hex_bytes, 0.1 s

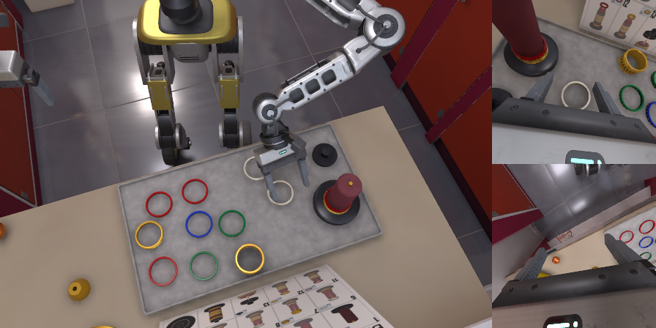R -452 647 417, 0 100 0, 100 0 4, 110. L 116 858 305, 29 70 -65, -91 0 -42, 76. Base. Camera 1738, 1 92 39, 100 -1 0

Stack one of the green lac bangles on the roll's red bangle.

8008008008008008000007F091980689180476B4FC800800800
